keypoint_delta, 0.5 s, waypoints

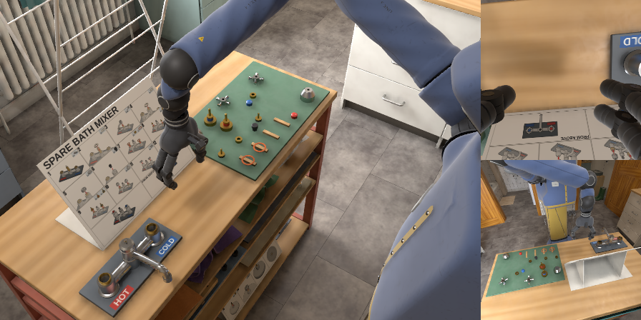R -163 1034 900, 0 100 -1, -67 -1 -74, 90, tips 0 -62 177, 15 52 178, -15 49 178. Base. Camera 1192, -1 74 67, 100 1 0

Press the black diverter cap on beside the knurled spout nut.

R579523620476500470528501533t500520491i500476482m500477483 B500500500
